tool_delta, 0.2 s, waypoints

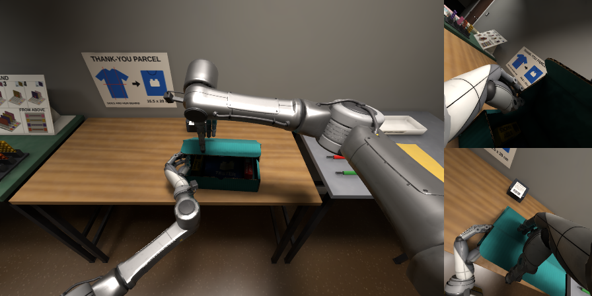R -62 408 486, -2 96 -28, 7 28 96, 103, tips 9 -8 133, 25 111 135, 6 111 135, -11 112 131. L -140 515 521, 31 6 95, 94 15 -31, 0, tips 18 -44 134, 27 -59 135, 6 -57 135, -11 -50 130. Base. Head 0 42. Camera 1444, 0 67 74, 100 0 0

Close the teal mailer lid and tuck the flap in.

R500507501500500500498t500500501i500498500m500499500r500498500 L500500500500500501500t504468483i493521489m500505498r500499500 B500500500
